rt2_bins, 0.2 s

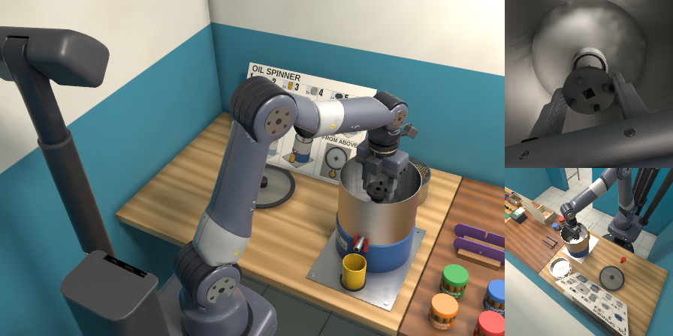R 478 -212 199, -1 0 -100, -19 -98 0, 54. Base. Camera -459 -487 1065, 64 43 -63, 51 -86 -7

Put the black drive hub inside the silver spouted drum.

0 128 128 124 128 128 128 153 128 128 128
